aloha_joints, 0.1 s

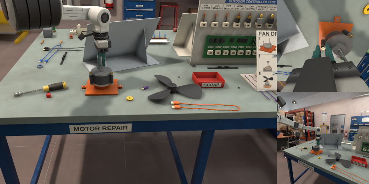R joints -42 76 97 76 -78 -80 27, 867 -5 988, 0 0 -100, -90 -45 0, 19. Torso joints 565. Base. Camera -205 -300 1479, 86 9 -51, 12 -99 4
[-0.725, 1.334, 1.688, 1.334, -1.366, -1.403, 0.469, 0.20, 0.565, 0.000, 0.000, 0.000]

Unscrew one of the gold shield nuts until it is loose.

[-0.725, 1.334, 1.688, 1.334, -1.366, -1.403, 0.468, 0.00, 0.565, 0.000, 0.000, 0.000]
